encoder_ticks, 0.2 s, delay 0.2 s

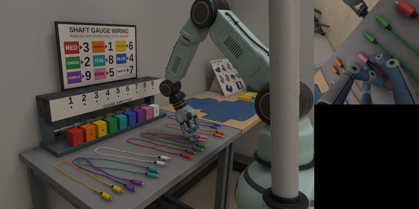R joints 11 34 110 -16 56 -18, 320 -131 868, -48 -16 -86, 82 28 -50, 26, tips 0 29 102, 15 8 147, -15 8 147. Torso joints 272. Base. Camera -174 737 1295, 62 -74 -27, -77 -64 1
2172,2431,3300,1869,2686,1843,26,0,29,102,15,8,147,-15,8,147,272,0,0,2048

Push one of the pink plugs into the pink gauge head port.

2172,2434,3300,1868,2682,1843,30,0,28,102,16,13,147,-16,13,147,272,0,0,2048
